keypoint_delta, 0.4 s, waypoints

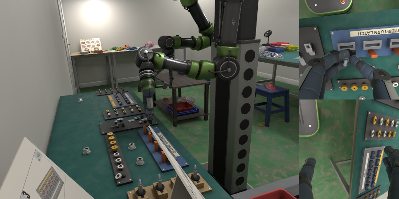R 50 327 1299, -42 88 -22, -78 -47 -41, 126, tips 0 -75 146, 12 74 147, -12 74 147. L -21 353 878, 0 100 2, 13 2 -99, 0, tips 0 7 145, 12 -9 147, -12 -9 147. Base. Camera 450, -2 31 95, 100 6 0

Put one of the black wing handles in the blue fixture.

R500500500i500500500m500500500 L499507504499500501499499501t500497499i500501499m500502499 B500500500
